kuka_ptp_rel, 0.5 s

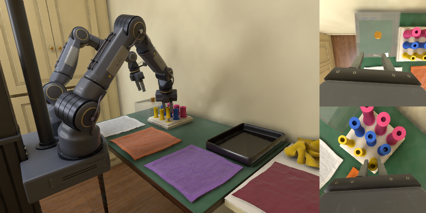R joints -20 45 -9 89 -4 34 -29, 567 -49 98, 24 24 -94, 70 -71 0, 25. L joints -5 34 -9 79 -16 52 -1, 595 256 178, 26 -2 -97, -9 -100 0, 53. Torso joints 495. Base. Camera -96 -868 412, 57 77 -27, 79 -61 -7

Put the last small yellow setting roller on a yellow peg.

R: PTP_REL {A1 0.48, A2 1.28, A3 0.14, A4 0.32, A5 -0.02, A6 -1.65, A7 -0.14}
R: GRIP(22.2)
